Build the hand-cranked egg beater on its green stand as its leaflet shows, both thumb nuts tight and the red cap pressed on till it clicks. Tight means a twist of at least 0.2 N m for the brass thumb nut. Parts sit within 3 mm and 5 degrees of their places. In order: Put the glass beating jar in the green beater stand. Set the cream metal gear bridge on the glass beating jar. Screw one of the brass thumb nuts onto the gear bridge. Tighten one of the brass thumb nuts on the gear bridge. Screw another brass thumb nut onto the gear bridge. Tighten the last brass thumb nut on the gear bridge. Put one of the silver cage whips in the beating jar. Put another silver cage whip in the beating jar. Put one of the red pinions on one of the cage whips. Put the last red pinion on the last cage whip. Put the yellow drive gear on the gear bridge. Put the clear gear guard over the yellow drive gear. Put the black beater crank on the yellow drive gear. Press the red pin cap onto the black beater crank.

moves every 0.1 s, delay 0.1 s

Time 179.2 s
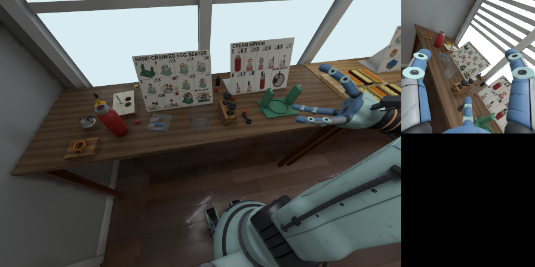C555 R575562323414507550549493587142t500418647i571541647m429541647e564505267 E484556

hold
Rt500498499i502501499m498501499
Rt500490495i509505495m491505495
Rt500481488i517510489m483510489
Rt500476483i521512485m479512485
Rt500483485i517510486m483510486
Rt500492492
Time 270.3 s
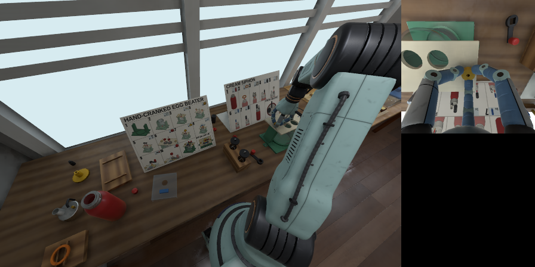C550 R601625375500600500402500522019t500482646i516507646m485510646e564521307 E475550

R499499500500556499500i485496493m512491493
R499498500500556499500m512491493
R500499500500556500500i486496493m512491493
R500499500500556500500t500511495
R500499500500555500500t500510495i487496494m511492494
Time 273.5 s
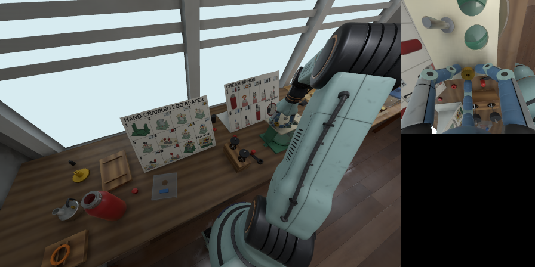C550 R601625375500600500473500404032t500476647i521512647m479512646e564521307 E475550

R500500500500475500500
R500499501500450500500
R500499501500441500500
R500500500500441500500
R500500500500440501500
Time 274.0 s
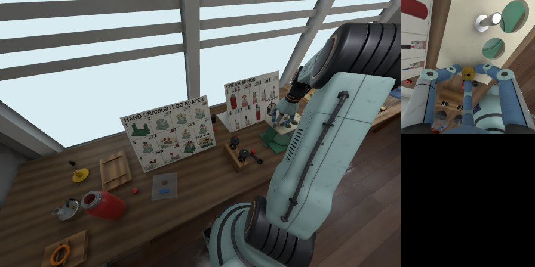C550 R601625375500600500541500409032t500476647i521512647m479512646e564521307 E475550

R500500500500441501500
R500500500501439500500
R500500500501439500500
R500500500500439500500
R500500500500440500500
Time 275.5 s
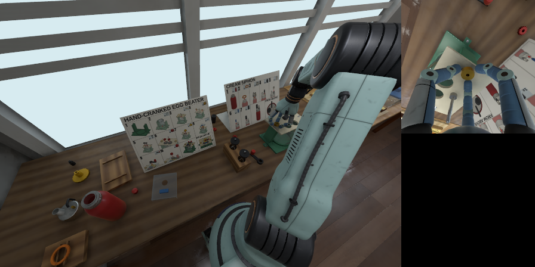C550 R601625375500600501441499581032t500476647i521512647m479512646e564521307 E475550

R500500500500439500500
R500500500500440500500
R500500500500441500500
R500500500500440500500t500505500i496497500m504498500
R500500500500440500500
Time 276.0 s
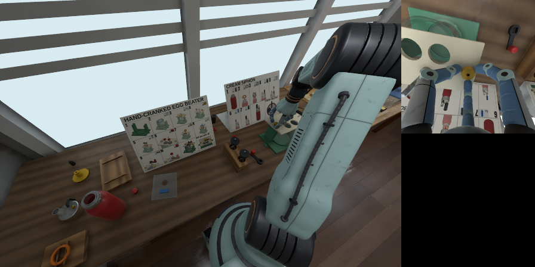C550 R601625375500600500400500493032t500476647i521512647m479512646e564521307 E475550

R500500500500444500500t500505500i495498500m504498500
R500500500500464500500t500504500i495498500m504498500
Rt500504498i495498498m504498498
Rt500510495i488492493m512494493
Rt500515492i482488488m519490489
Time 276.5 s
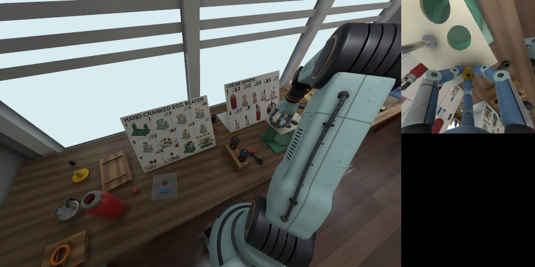C550 R601625375500600500433500426021t500481647i516510647m483509646e564521308 E475550

R500499500500504500500t500513493i484489490m516492491
R500499500500523500500t500512494i485490491m515493492
R500499500500544500500
R500499500500554500500t500511495m514493493
R500499500500555499500i485491491
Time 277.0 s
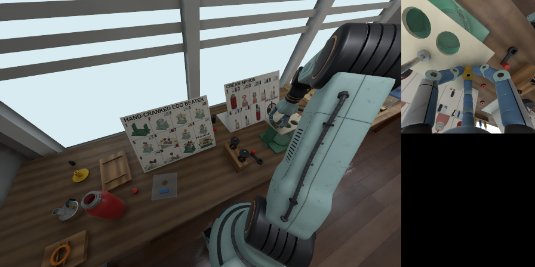C550 R601625375500600500408500462019t500482646i516509646m485509645e564522308 E475550

R500499500500555499500
R499499500500556500500
R500499500500556500500
R500499500500556500500
R499499500500556500500
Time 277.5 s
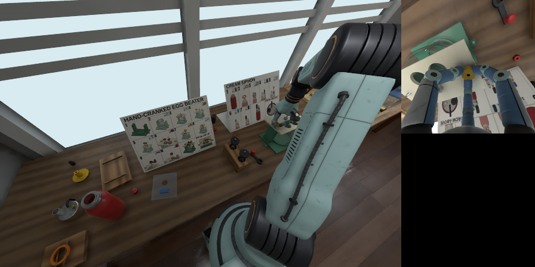C550 R601625375500600500420500560019t500482646i516508646m485508645e564521308 E475550

R499499500500556500500i485492492m512493494
R499499500500555500500
R499499500500556500500
R499500500500555500500
R499500500500557500500i487492492m513494493
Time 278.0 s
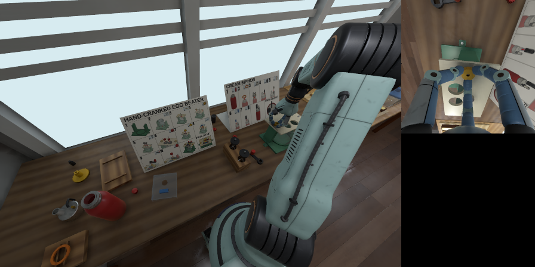C550 R601625375500600500511500599019t500482646i515509646m484508646e564521308 E475550

R499499500500557500500t500511495
R499499501500555500500
R499500501500555500500
R499500501500556500500
R499499501500556500500
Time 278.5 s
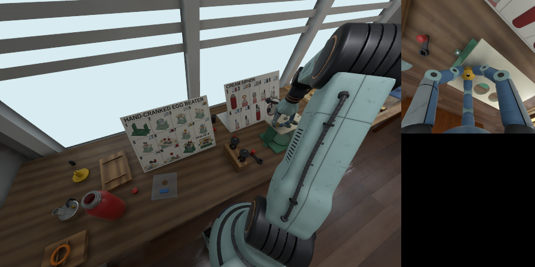C550 R601625375500600500591500540019t500482646i515509646m485508646e564521308 E475550

R500499501500556500500i486491492m514493493
R500500501500556499500
R500500501500556499500
R500499501500556500500
R500499501500555500500
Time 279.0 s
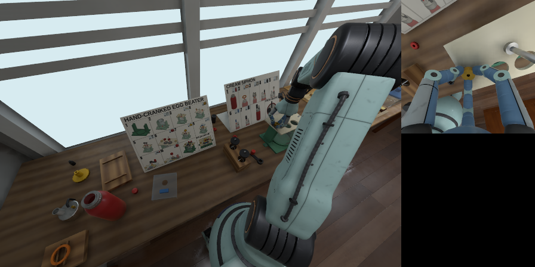C550 R601625375500600500581500442019t500482646i515509646m485509646e564521308 E475550

R500500501500556499500
R500500501500556499500t500508496i490493494m510495494
R500499500500556500500t500503499i496497499m504498499
R500500500500552500500t500499500i501500500m499500500
R500500500500532500500t500497500i502502500m497501500
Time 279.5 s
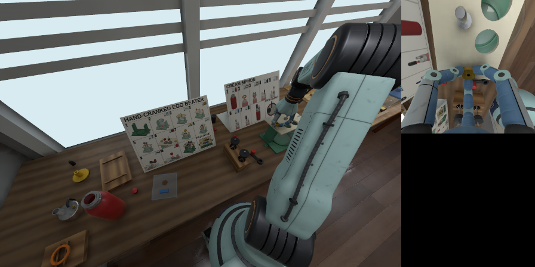C550 R601625375500600500491500400021t500482646i517509646m485509646e564521308 E475550

R500500500500512500500t500496500i503502500m496502500
hold
Rt500498500i501501500
R500500500500496500500t500498500i501501500m498501500
R500500500500477500500i501501500
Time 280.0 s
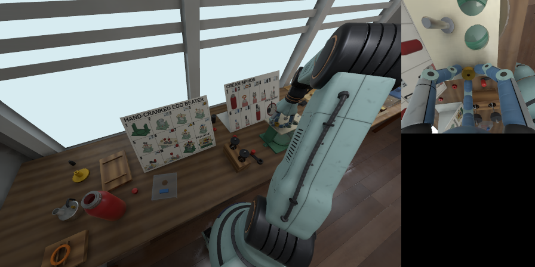C550 R601625375500600500473500404029t500477646i520511646m481511646e564521308 E475550

R500500500500456500500
R500500500500446500500t500499500
R500500500500444500500
R501500500500443500500
R501500499500445500500
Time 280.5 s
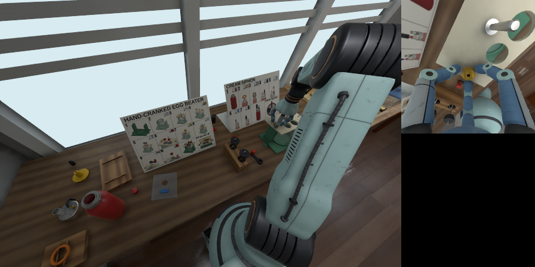C550 R601625375500600500554500416032t500476646i521512647m479512646e564521308 E475550

R500500500500445501500
R500500500500444501500
R500500500500444500500
R500500500500443500500
R500500500500445501500
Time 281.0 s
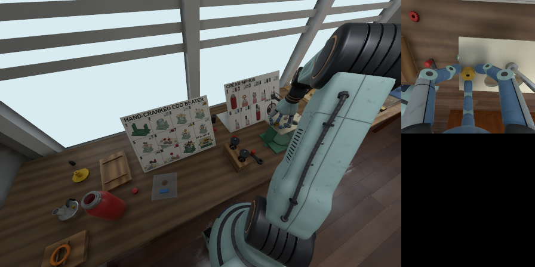C550 R601625375500600500600500504032t500476646i521512647m479512646e564521308 E475550

R500500500500444501500
R500500500500445500500
R500500500500444500500
R500500500500444500500
R500500500500444501500
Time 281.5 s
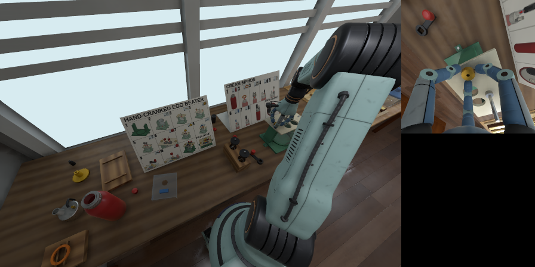C550 R601625375500600500547500588032t500476646i521512647m479512646e564521308 E475550

R500500500500445501500
R500500500500444500500
R500500500500444500500
R500500500500444500500
R500500500500445500500
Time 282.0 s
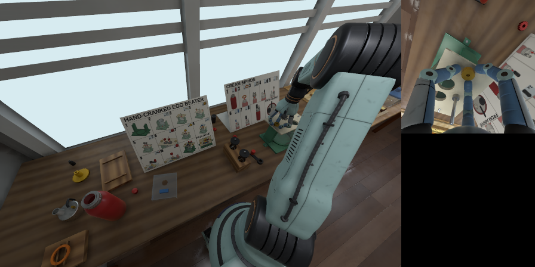C550 R601625375500600500456500590032t500476646i521512647m479512646e564521308 E475550

R500500500500445500500
R500500500500444500500
R500500500500444500500
R500500500500445500500
R500500500500445500500t500504500i496498500m503498500
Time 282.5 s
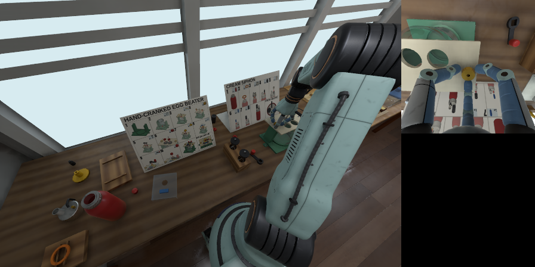C550 R601625375500600500400500497032t500476646i521512647m479512646e564521308 E475550

R500500500500445501500
R500500500500449501500t500504500i496498500m503498500
R500500500500467500500t500504500i496497500m503498500
Rt500504500m503498500
R500500500500498500500t500502499i497498498m503499499
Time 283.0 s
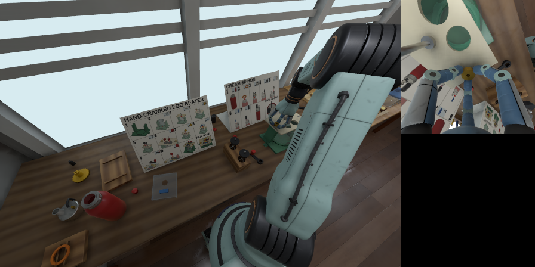C550 R601625375500600500433500426023t500481646i516510647m482510646e564522308 E475550

R500500500t500508496i489493493m511494494
Rt500514493i482489489m518490490
R500500500500505500500
R500499500500525500500t500515493i480488488m519489489
R500499500500547500500t500516492i480488487m519488488
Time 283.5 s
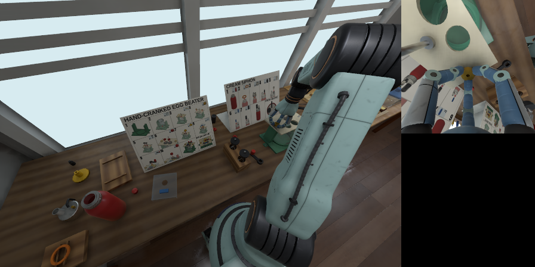C550 R601626375500600500428500431019t500482646i515509646m485509645e564522308 E475550

R500499500500557499500t500517491i478487486m520487487
R500499500500559499500t500519489i476485483m523486484
R500499500500559500500t500521488i473484481m525484482
R500499500500560500500t500522487i472483479m526483480
R500499500500560500500
